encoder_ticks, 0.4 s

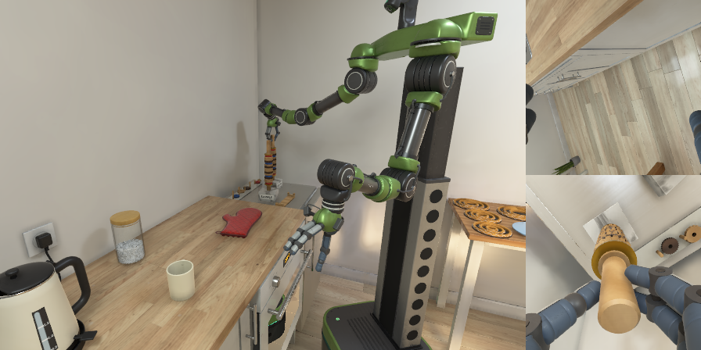R joints 58 55 50 -40 -105 -94, 381 -817 1208, 2 0 -100, 90 43 2, 16, tips 0 -16 144, 12 18 146, -12 15 146. L joints 26 14 99 0 -110 0, 583 464 1095, 61 29 -74, -66 -32 -68, 126, tips 0 75 145, 12 -74 147, -12 -74 147. Torso joints 825. Base. Camera 816 1083 1513, -18 -94 -28, -98 19 -1
2706,2674,2612,1592,852,983,16,0,-16,144,12,18,146,-12,15,146,2344,2206,3170,2050,799,2047,126,0,75,145,12,-74,147,-12,-74,147,825,0,0,2048

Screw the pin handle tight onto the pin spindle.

2705,2691,2582,1582,823,1029,20,0,-19,144,12,19,146,-12,18,146,2344,2206,3171,2051,798,2046,126,0,75,145,12,-74,147,-12,-74,147,825,0,0,2048
